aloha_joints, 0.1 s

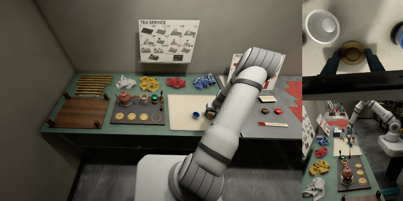R joints 32 52 104 1 24 -18, 501 -277 21, 0 1 -100, 26 96 1, 56. Torso joints 581. Base. Camera 0 152 806, 63 1 -78, 2 -100 0
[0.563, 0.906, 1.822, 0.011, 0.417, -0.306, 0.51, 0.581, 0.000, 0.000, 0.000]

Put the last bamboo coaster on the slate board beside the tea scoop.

[0.559, 0.861, 1.842, 0.011, 0.441, -0.302, 0.44, 0.581, 0.000, 0.000, 0.000]
